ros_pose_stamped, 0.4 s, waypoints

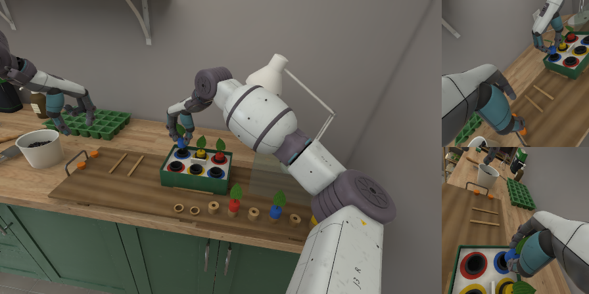R 796 -2 1076, -1 -1 -100, 50 87 -1, 23, tips 22 35 153, 34 79 154, 9 78 155. L 674 277 1152, 0 0 -100, -94 35 0, 28, tips 22 -25 153, 22 -91 155, 9 -54 93. Base. Camera 172 -193 1488, 82 6 -56, 13 -99 8
right_pose: {position: {x: 0.7962, y: -0.0019, z: 1.0764}, orientation: {x: -0.259, y: -0.966, z: 0.005, w: 0.001}}
right_gripper: {position: 0.0231}
right_thumb: {thumb_x: 0.0218, thumb_y: 0.0349, thumb_z: 0.1534}
right_index: {index_x: 0.0336, index_y: 0.0785, index_z: 0.1544}
right_middle: {middle_x: 0.0089, middle_y: 0.0783, middle_z: 0.1549}
left_pose: {position: {x: 0.6744, y: 0.2775, z: 1.1521}, orientation: {x: -0.570, y: 0.821, z: 0.000, w: 0.001}}
left_gripper: {position: 0.0278}
left_thumb: {thumb_x: 0.0216, thumb_y: -0.0246, thumb_z: 0.1530}
left_index: {index_x: 0.0222, index_y: -0.0912, index_z: 0.1545}
left_middle: {middle_x: 0.0088, middle_y: -0.0542, middle_z: 0.0929}
base: {forward: 0.0000, left: 0.0000, turn_left: 0.000}

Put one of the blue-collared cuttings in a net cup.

right_pose: {position: {x: 0.7976, y: -0.0022, z: 1.0497}, orientation: {x: -0.259, y: -0.966, z: 0.004, w: 0.001}}
right_gripper: {position: 0.0086}
right_thumb: {thumb_x: 0.0209, thumb_y: 0.0440, thumb_z: 0.1514}
right_index: {index_x: 0.0334, index_y: 0.0749, index_z: 0.1535}
right_middle: {middle_x: 0.0088, middle_y: 0.0714, middle_z: 0.1519}
left_pose: {position: {x: 0.6750, y: 0.2780, z: 1.1513}, orientation: {x: -0.570, y: 0.821, z: 0.000, w: 0.000}}
left_gripper: {position: 0.0279}
left_thumb: {thumb_x: 0.0217, thumb_y: -0.0243, thumb_z: 0.1530}
left_middle: {middle_x: 0.0088, middle_y: -0.0543, middle_z: 0.0931}
base: {forward: 0.0001, left: 0.0001, turn_left: 0.000}
